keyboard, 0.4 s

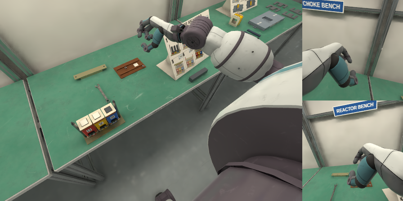R -47 399 574, -74 68 -1, -29 -31 90, 17, tips 24 32 133, 26 84 135, 9 54 93. L -790 357 212, 12 67 73, 84 32 -44, 18, tips 24 -31 134, 25 -86 135, 8 -54 93. Base. Camera 1501, 0 83 55, 100 0 0

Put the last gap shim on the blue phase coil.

R> a6 f44 w30 e6 l4 z3 thumb 0 -2 0 index -1 2 0
